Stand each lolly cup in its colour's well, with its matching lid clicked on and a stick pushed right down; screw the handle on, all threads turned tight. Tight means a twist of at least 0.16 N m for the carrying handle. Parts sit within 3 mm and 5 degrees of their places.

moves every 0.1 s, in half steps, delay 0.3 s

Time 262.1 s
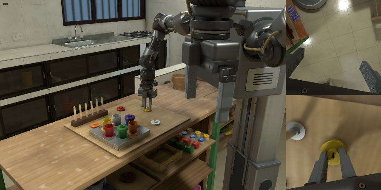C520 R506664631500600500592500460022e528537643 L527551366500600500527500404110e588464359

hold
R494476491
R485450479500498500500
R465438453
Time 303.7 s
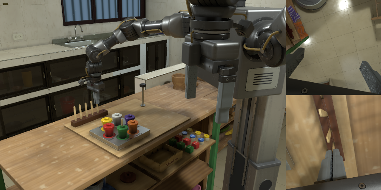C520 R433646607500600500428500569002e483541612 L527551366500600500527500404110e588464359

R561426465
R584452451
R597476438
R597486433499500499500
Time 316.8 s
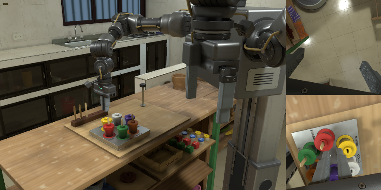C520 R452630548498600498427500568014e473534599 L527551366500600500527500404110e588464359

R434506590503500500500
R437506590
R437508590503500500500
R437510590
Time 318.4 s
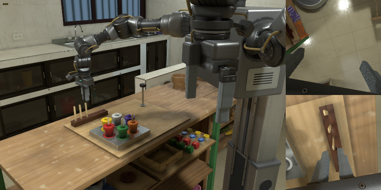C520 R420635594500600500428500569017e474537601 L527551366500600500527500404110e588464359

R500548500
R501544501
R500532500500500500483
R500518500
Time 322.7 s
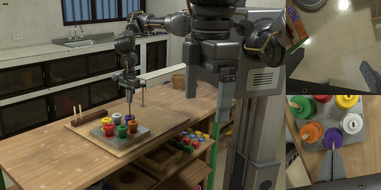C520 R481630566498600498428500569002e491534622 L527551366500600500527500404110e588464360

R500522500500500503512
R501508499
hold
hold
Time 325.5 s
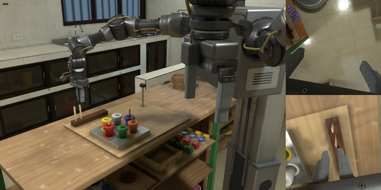C520 R414635587501600499428501569017e470537593 L526551366500600500527500404110e588464359

hold
R499530499
R496554496
R497558497
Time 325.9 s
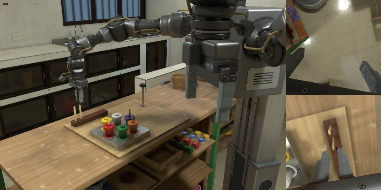C520 R413635587500600500428500569017e469538590 L527551367500600500527500404110e588464359

R497542500501500501483
R500524500
R501512501
hold
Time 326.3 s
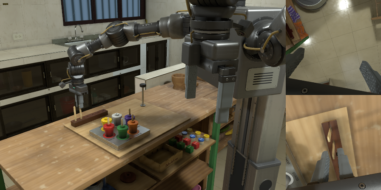C520 R413643587500600500428500569017e468544586 L527551366500600500527500404110e588464359

hold
hold
hold
hold
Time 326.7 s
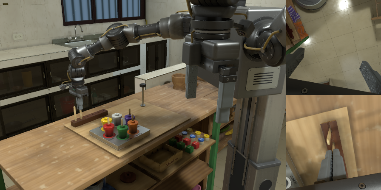C520 R413646587500600500428500569002e468547585 L527551366500600500527500404110e588464359

hold
R500470500
R503438497
R520418483
R547420468499498501500
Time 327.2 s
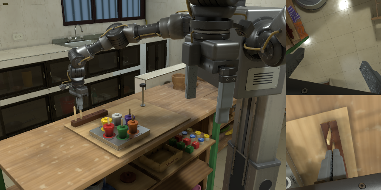C520 R413646587500600500428500569002e468547585 L527551366500600500527500404110e588464359

R571432450497496500500
R588450438497494500500
R597466430497494500500e531472551 Le500502500
R600474427
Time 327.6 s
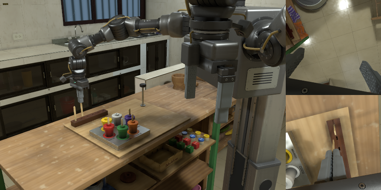C520 R416633584499600500428499569002e471535595 L526551366500600500527500404110e588464359

R600478427497496500500
R597482430
R584492440499496499500
R565504455499498499500
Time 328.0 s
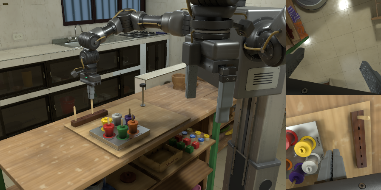C520 R434624571498600499425499566002e478529607 L527551367500600500527500404110e588464359

R536508476
R513506490
hold
hold
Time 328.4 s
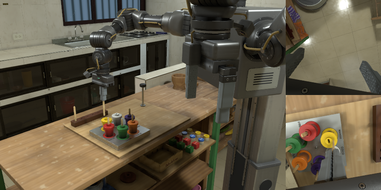C520 R451622559497600498424499565002e479529608 L527551366500600500527500404110e588464359

hold
R501502499500502500500
R500504500500506500500
R500508500
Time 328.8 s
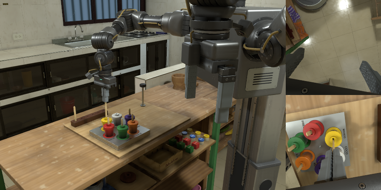C520 R452623558498600498424500565002e479529608 L527551367500600500527500404110e588464359

R500510500
R500518500
R500528500
R500554500
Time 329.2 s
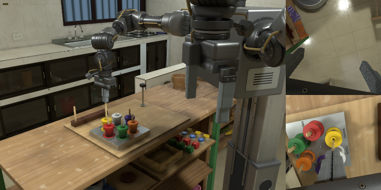C520 R452624557498600498425500567002e479530608 L527551366500600500527500404110e588464359

R500574500e490532484
R500578500500500500500e489536480
R500566500
R501544501
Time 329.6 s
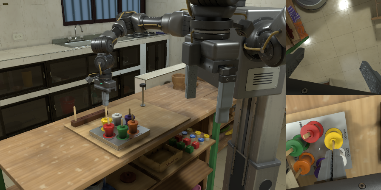C520 R452630557498600498426500567002e478533607 L527551366500600500527500404110e588464359

R501524501500500500512
hold
hold
hold
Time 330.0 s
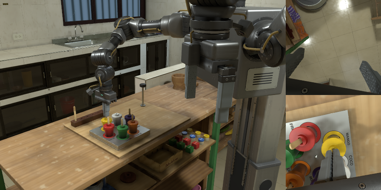C520 R452642557498600498426500567002e477540604 L527551366500600500527500404110e588464359

hold
hold
hold
hold
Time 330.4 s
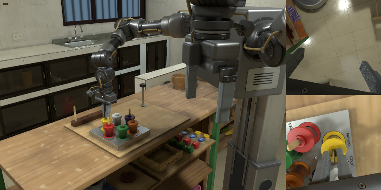C520 R452644558498600498425500567014e477540604 L527551366500600500527500404110e588464359

R500500500
R500486500
R500462500
R491436503
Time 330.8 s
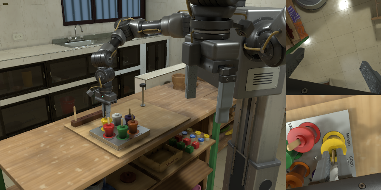C520 R452644558498600498425500567014e477540604 L527551366500600500527500404110e588464359

R483422508
R460428520501502499500
R433452532
R411482543501502499503
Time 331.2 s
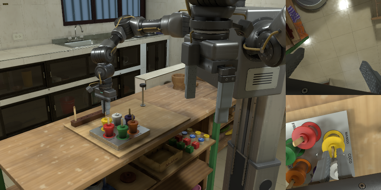C520 R452638558498600498425500567014e477537605 L527551366500600500527500404110e588464359

R402502549501502499500
R401514550
R402516549503502500500
R404518547503502500500
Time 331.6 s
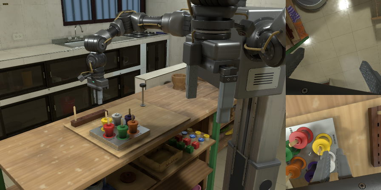C520 R440627563499600498426500568015e477531605 L527551366500600500527500404110e588464359

R404518545
R416524540
R435528531
R457524520
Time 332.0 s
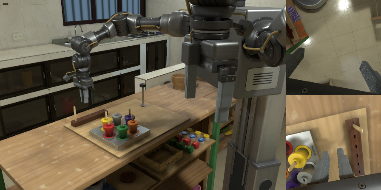C520 R421630573500600499427501569017e471534596 L527551367500600500527500404110e588464359

R480512508
hold
R501500501
hold
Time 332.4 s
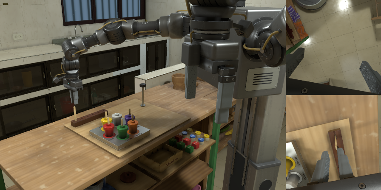C520 R408634579500600499427501569017e465541579 L527551366500600500527500404110e588464359

R500506500501502499500
R500528500
R500550500
R501554501
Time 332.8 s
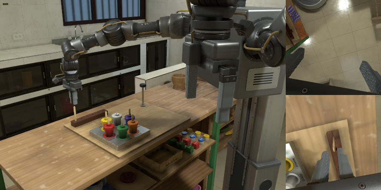C520 R407635580500600500427500569017e465542578 L527551366500600500527500404110e588464359

R500542503501500501483
R499524501
R500512500
hold
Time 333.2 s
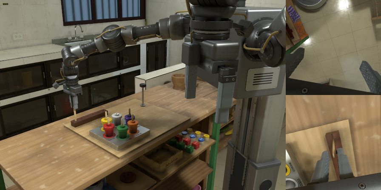C520 R407643580501600500428500569017e465549573 L527551366500600500527500404110e588464359

hold
hold
hold
hold
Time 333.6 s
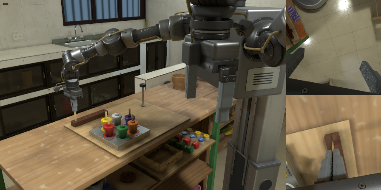C520 R407646580500600501428499569002e465552571 L527551366500600500527500404110e588464359

hold
R500470500
R503440500
R520412500
R545408495499500499500
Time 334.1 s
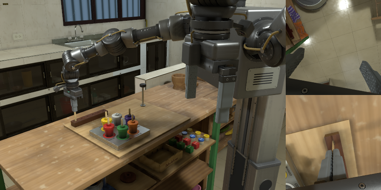C520 R407646580500600501428499569002e465552571 L527551366500600500527500404110e588464359

R576422489e539422616
R601448485e549444609 Le500500503
R616470481
R620484480500502497500
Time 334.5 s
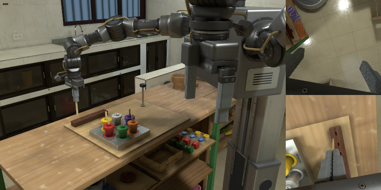C520 R410631580499600501428499569002e467537586 L526551366500600500527500404110e588464359

R620484480
R620488480
R619490481500500497500
R619494481
